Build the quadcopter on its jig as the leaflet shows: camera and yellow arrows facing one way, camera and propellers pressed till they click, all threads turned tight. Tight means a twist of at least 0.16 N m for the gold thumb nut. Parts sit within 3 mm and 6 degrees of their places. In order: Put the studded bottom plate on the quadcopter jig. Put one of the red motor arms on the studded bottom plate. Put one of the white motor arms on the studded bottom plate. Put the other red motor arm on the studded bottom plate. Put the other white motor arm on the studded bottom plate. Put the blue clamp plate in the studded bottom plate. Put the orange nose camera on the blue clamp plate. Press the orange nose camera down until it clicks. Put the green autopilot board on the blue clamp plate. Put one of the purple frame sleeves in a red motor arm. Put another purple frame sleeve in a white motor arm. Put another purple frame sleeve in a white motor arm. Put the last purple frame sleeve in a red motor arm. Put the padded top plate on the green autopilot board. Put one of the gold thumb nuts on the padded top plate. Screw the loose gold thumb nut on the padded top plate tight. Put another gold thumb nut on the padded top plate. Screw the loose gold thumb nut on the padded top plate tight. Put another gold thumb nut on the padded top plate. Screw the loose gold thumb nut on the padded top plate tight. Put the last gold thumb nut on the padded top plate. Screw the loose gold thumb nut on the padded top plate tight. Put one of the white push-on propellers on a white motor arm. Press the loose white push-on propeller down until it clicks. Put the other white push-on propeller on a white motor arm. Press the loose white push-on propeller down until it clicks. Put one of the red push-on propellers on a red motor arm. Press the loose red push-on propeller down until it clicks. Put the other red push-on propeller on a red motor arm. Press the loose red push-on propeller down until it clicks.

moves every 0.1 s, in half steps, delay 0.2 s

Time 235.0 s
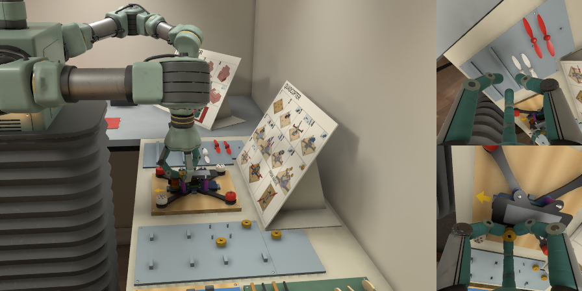C521 R479628517500600500597501476017t500484631i515508631m485507631e483547450 L479609601500600500600500507025t500521647i518490647m482490646e425540646

R497498499500654500500
R499498498500654500500e497554495
R498498496500654500500
R498498496500654500500
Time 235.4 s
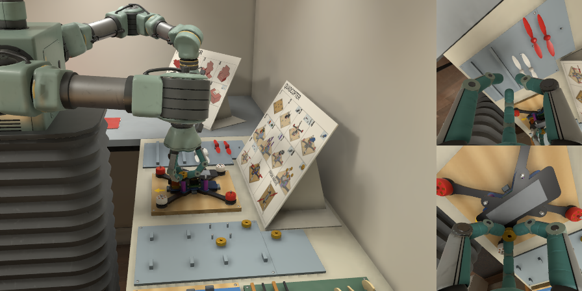C521 R479628517500600500547500412017t500484631i515507631m485507631e483553448 L479609601500600500600500507025t500521647i518490647m482490646e425540646

R498498496500654500500
R498498496500656500500
R498498496500656500500
R498498496500656500500
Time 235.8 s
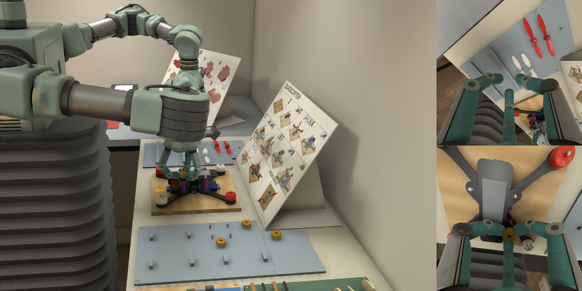C521 R479628517500600500467500406017t500483631i515507631m485507631e483561447 L479609601500600500600500507025t500521647i518490647m482490646e425540646

R498498496500654500500
R498498496500654500500e489556504
R496498497500654500500
R496498497500654500500e489546506
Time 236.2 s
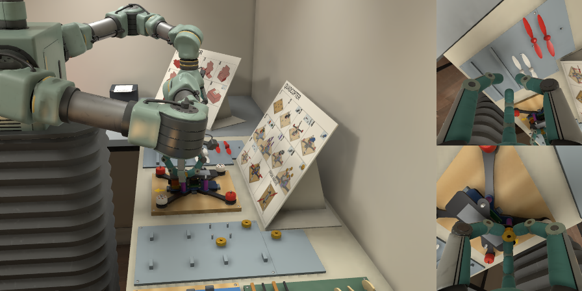C521 R479628517500600500408500461017t500483631i515507631m485506631e481569447 L479609601500600500600500507025t500521647i518490647m482490646e425540646

R498498496500654500500e494526506
R498498496500654500500e497510504
R498498496500654500500e499504503
R498498496500654500500e500502500
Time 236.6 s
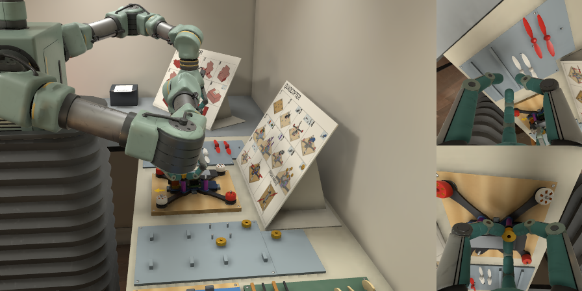C521 R479628517500600500409500541017t500483631i514507631m485506631e480576447 L479609601500600500600500507025t500521647i518490647m482490646e425540646

R498498496500654500500e499504503
R498498496500656500500
R498498496500648500500
R496498497502608499500
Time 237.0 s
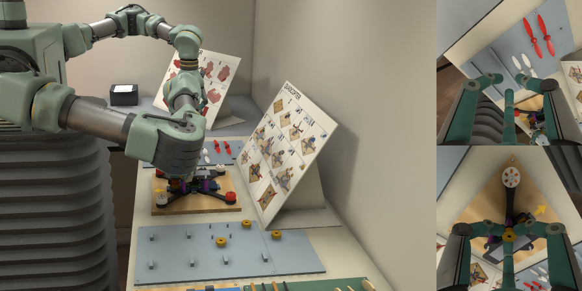C521 R479628517500600500469500595017t500483631i514508631m485506631e480577448 L479609601500600500600500507025t500521647i518490647m482490646e425540646

R496498497502562499500
hold
R498498496500508500500
hold
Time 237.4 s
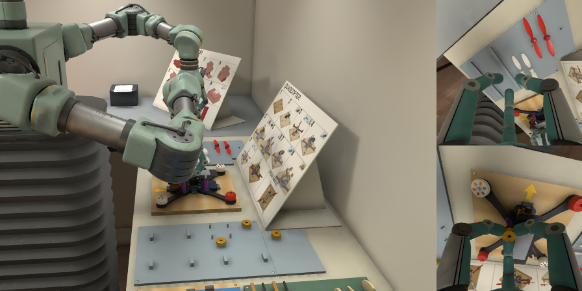C521 R479628517500600500526500597017t500484631i515508631m485507631e478581448 L479609601500600500600500507025t500521647i518490647m482490646e425540646

hold
hold
Rt500504498i493496496m507497496
Rt500499500i499500500m501500500
Rt500498500i501500500m499500500
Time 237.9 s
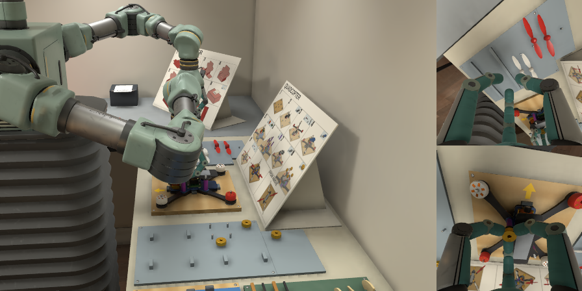C521 R479628517500600500528500596017t500484631i515508631m485507631e478581448 L479609601500600500600500507025t500521647i518490647m482490646e425540646

Rt500497500i502501500m498501500
Rt500496499i503501499m497501499
Rt500497500
hold
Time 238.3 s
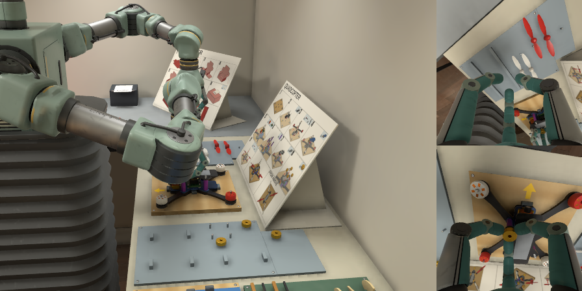C521 R479628517500600500528500596021t500482631i516509632m483508632e478581448 L479609601500600500600500507025t500521647i518490647m482490646e425540646

Rt500499501i501501501m499501501
R498496501500474500500t500499501i501501501m499502501
R497492499500428500500t500499501
R497492499500384500500i501501501m499502501
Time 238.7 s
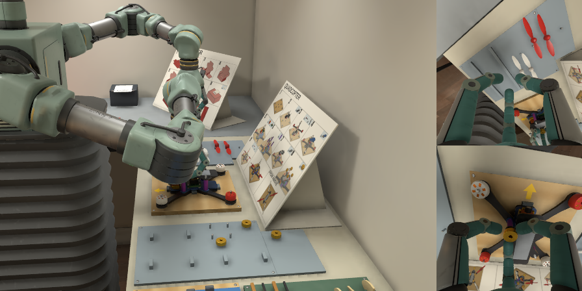C521 R479628517500600500527500596026t500478632i519510631m481509631e478581448 L479609601500600500600500507025t500521647i518490647m482490646e425540646

R498492496500356500500
R499494498502346499500
R499496498502344499500
R499498498500342500500
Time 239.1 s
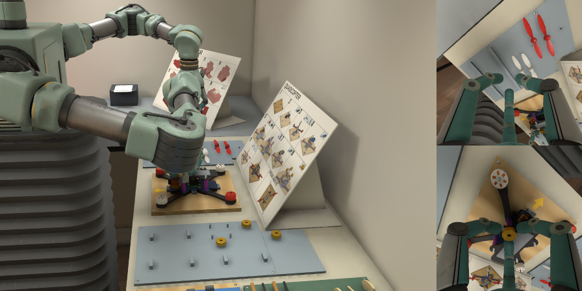C521 R479627517500600500470500595029t500477632i520511632m480511632e480576448 L479609601500600500600500507025t500521647i518490647m482490646e425540646

R498498496500342500500
R498498496500342500500
R496496497500342500500
R497496499500342500500
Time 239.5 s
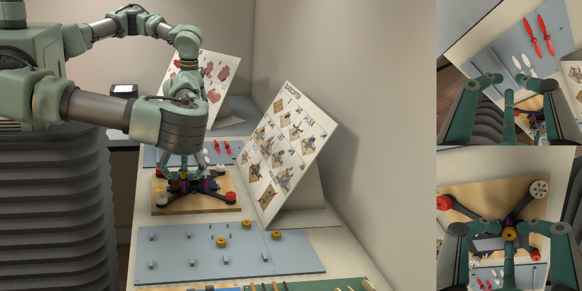C521 R479627517500600500409500541029t500477632i520511632m480511632e482567447 L479609601500600500600500507025t500521647i518490647m482490646e425540646

R497496499500342500500
R499498498500342500500
R499498498500342500500
R498498496500342500500
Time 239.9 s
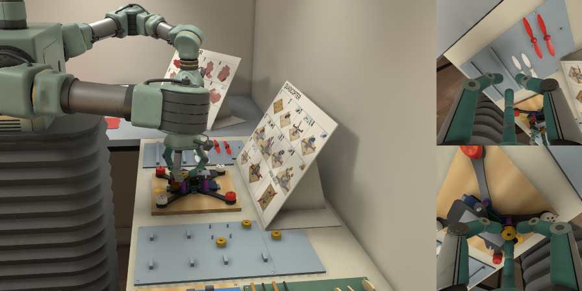C521 R479627517500600500409500458029t500477632i520511632m480511633e483559448 L479609601500600500600500507025t500521647i518490647m482490646e425540646

R498498496500342500500
R498496496500342500500
R499496498500342500500
R497496499500342500500
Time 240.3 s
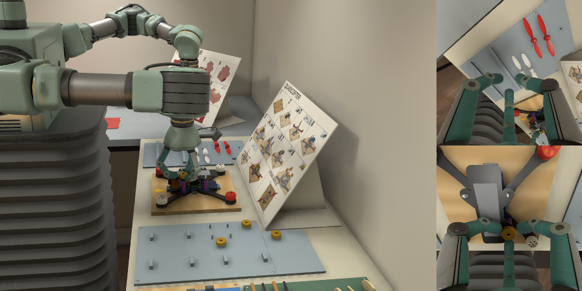C521 R479627517500600500471500404029t500477632i520511632m480511633e483551449 L479609601500600500600500507025t500521647i518490647m482490646e425540646

R497498499500342500500
R499498498500342500500
R498498496500340500500
R498498496500340500500
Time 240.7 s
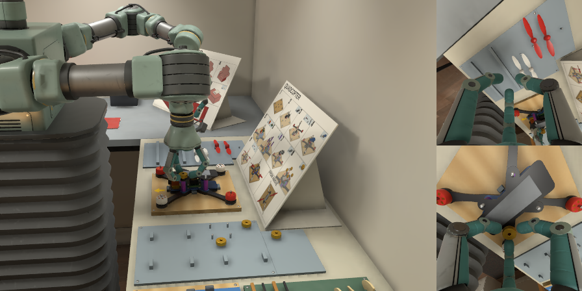C521 R479627517500600500553500415029t500477632i520511632m480511633e483544451 L479609601500600500600500507025t500521647i518490647m482490646e425540646

R498496496500340500500
R499498498500342500500
R499496498500342500500
R497498499500342500500
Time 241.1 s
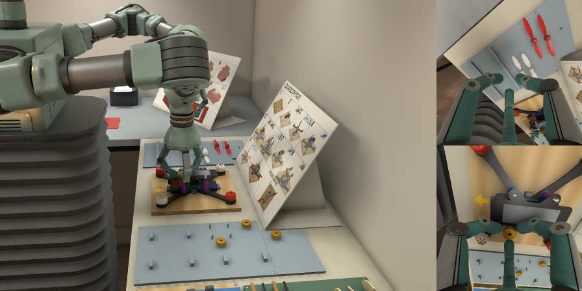C521 R479627517500600500599500485029t500477632i520511632m480511633e483538453 L479609601500600500600500507025t500521647i518490647m482490646e425540646

R499498498500342500500
R496498497500366500500
R499498498500412500500
hold
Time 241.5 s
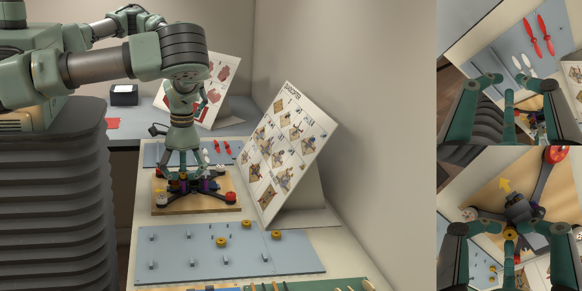C521 R479627517500600500577500564029t500477632i520511632m480511633e482534456 L479609601500600500600500507025t500521647i518490647m482490646e425540646

hold
hold
hold
Rt500504500i496498500m504498500
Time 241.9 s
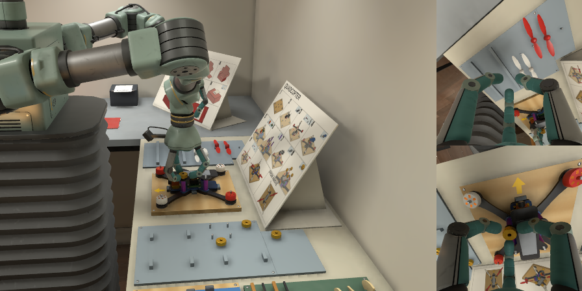C521 R479627517500600500556500583029t500477632i520511632m480511633e482532457 L479609601500600500600500507025t500521647i518490647m482490646e425540646

Rt500512500i490494500m510494500
Rt500509500i492496500m508495500
Rt500502498i497498497m503498497
Rt500504494i492495492m508496492
Rt500507493i488493489m512494489
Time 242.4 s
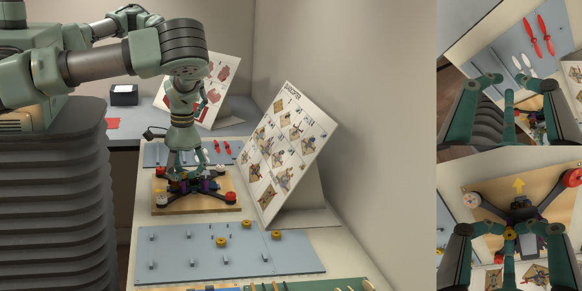C521 R479627517500600500556500583018t500484634i515509634m485509634e482532457 L479609601500600500600500507025t500521647i518490647m482490646e425540646

R496496497500508500500t500506496i491495493m509495493
R496496497500546500500t500505497i492496495m508496495
R496496497500592500500
R498498496500630500500
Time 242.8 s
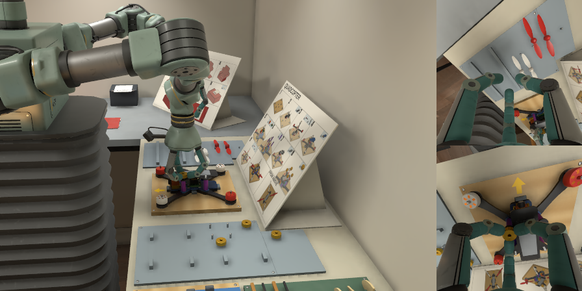C521 R479627517500600500557500582017t500484631i515508631m485508631e482532457 L479609601500600500600500507025t500521647i518490647m482490646e425540646

R498500496500648500500m508495495
R498500496500654500500t500507496i490494493m510494493e507542483
R498500496500656500500t500508495i488494492m511493492
R498498496502658499500i488493492m512493492
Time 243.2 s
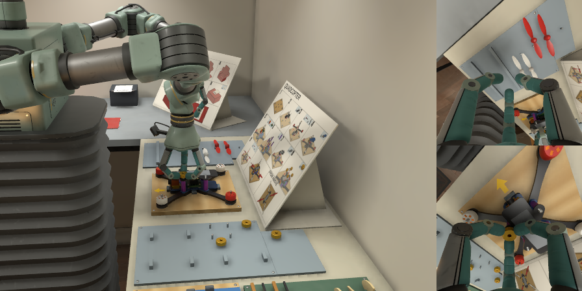C521 R479627517500600500592500540017t500483631i515508631m485508631e482535455 L479609601500600500600500507025t500521647i518490647m482490646e425540646

R498498496502658499500
R498498496500658500500
R498498496500658500500
R499498498500658500500
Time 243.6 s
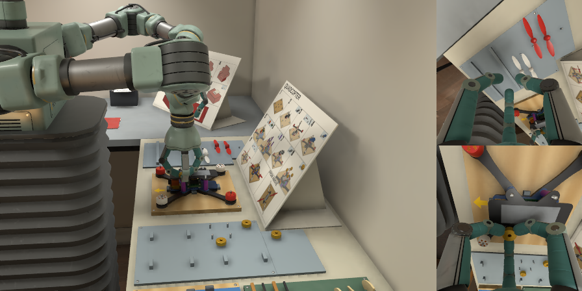C521 R479627517500600500591500458017t500484631i515508631m486508631e483541452 L479609601500600500600500507025t500521647i518490647m482490646e425540646

R499498498500658500500
R498498496500656500500
R498498496500656500500
R498498496500656500500
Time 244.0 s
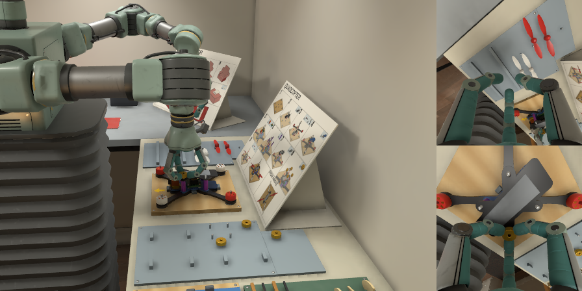C521 R479627517500600500529500404017t500484631i515507631m486508631e483547450 L479609601500600500600500507025t500521647i518490647m482490646e425540646

R498498496500658500500
R498498496500658500500
R496498497500658500500
R496498497500658500500
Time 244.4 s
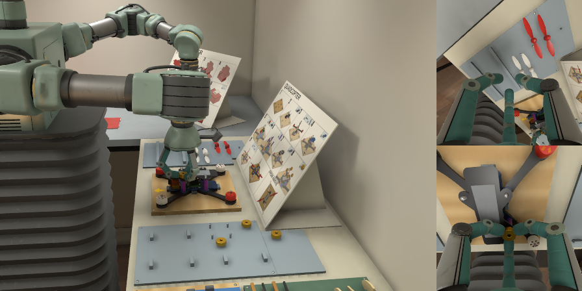C521 R479627517500600500448500415017t500483631i515507631m486508631e483553449 L479609601500600500600500507025t500521647i518490647m482490646e425540646

R496498497500656500500
R498498496500656500500
R498498496500656500500
R498498496500658500500
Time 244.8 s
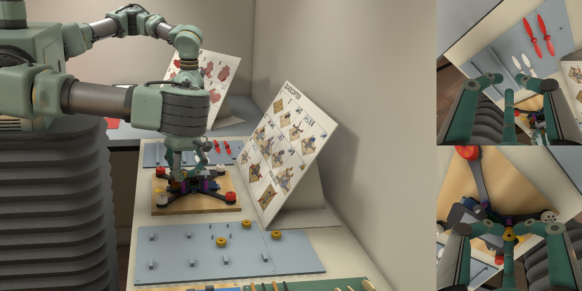C521 R479627517500600500402500483017t500483631i515507631m485508631e483561447 L479609601500600500600500507025t500521647i518490647m482490646e425540646

R498498496500658500500
R498498496500658500500
R496498497500656500500
R496498497500656500500
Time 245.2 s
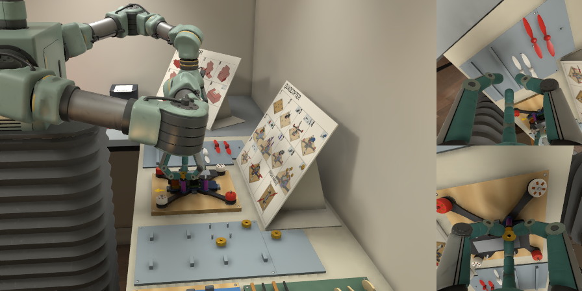C521 R479627517500600500421500562017t500483631i515507631m485508631e481568447 L479609601500600500600500507025t500521647i518490647m482490646e425540646

R496498497500648500500
R498498496500610500500
R498498496500564500500
hold
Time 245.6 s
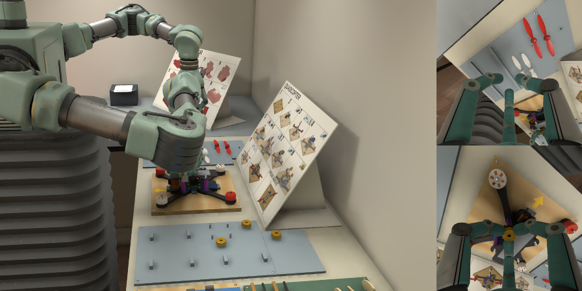C521 R479627517500600500493500600017t500484631i515508631m485508631e480576447 L479609601500600500600500507025t500521647i518490647m482490646e425540646

Ri487495491
hold
hold
Rt500504498i493497496m506496496
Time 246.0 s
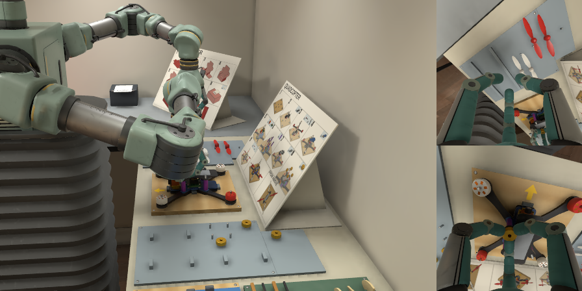C521 R479628517500600500522500598017t500484631i515508631m486508631e479579448 L479609601500600500600500507025t500521647i518490647m482490646e425540646

Rt500499500i500499500m501500500
Rt500498500i501500500m499501500
Rt500497500i502501500m498501500
Rt500496500i503501500m497501500
R497498499t500497500
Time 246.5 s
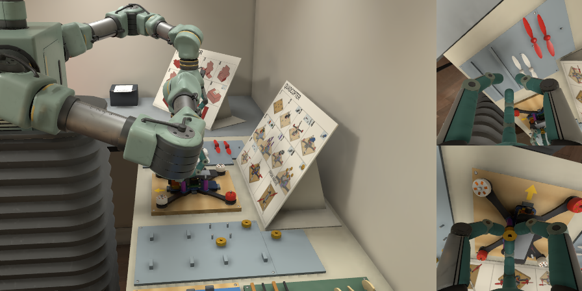C521 R479627517500600500522500598020t500482631i516509632m484510632e479579448 L479609601500600500600500507025t500521647i518490647m482490646e425540646

hold
Rt500499500i501501500m499501500
R499496498500476500500t500499501m499501500
R499496498500430500500t500498501i501502500e506482499
R499494498502386499500i501501501m499501501
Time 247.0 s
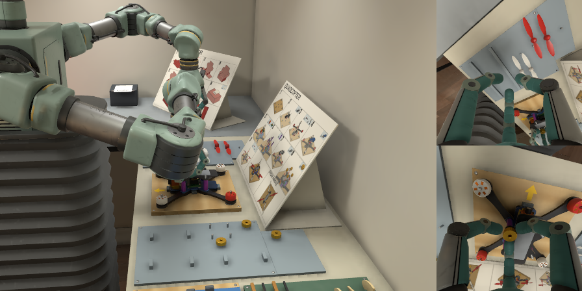C521 R479628517500600500521500598026t500479631i519510632m482510632e479579448 L479609601500600500600500507025t500521647i518490647m482490646e425540646

R499496498502358499500t500499501
R499496498502346499500
R498496496499344498500
R496496497499342498500
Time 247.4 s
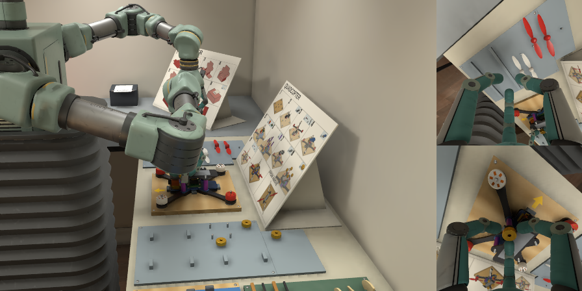C521 R479627517500600500475500597029t500477632i520511632m481511632e480575447 L479609601500600500600500507025t500521647i518490647m482490646e425540646

R496496497500342500500
R497498499500342500500
R499498498500342500500
R499498498500344500500
